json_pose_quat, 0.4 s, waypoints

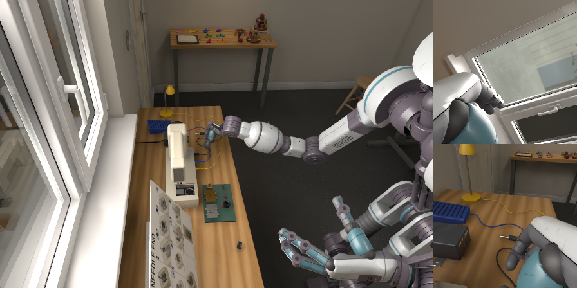R 709 -574 76, 48 -1 -88, -11 -99 -5, 14, tips 25 34 134, 26 82 135, 9 54 93. L 573 309 591, 37 -93 7, -90 -33 28, 119, tips 21 14 152, 30 -130 154, 6 -130 154. Base. Camera 858 675 1136, -13 -75 -65, -99 12 5
{"right": {"position": [0.709, -0.574, 0.076], "rotation": [0.012, -0.967, 0.062, -0.245], "gripper": 0.014, "thumb": [0.025, 0.034, 0.134], "index": [0.026, 0.082, 0.135], "middle": [0.009, 0.054, 0.093]}, "left": {"position": [0.573, 0.309, 0.591], "rotation": [0.493, 0.614, -0.300, 0.538], "gripper": 0.119, "thumb": [0.021, 0.014, 0.152], "index": [0.030, -0.130, 0.154], "middle": [0.006, -0.130, 0.154]}, "base": [0.000, 0.000, 0.000]}

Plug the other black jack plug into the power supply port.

{"right": {"position": [0.686, -0.684, 0.063], "rotation": [-0.024, -0.966, 0.073, -0.246], "middle": [0.009, 0.054, 0.092]}, "left": {"position": [0.574, 0.308, 0.592], "thumb": [0.021, 0.013, 0.152]}}
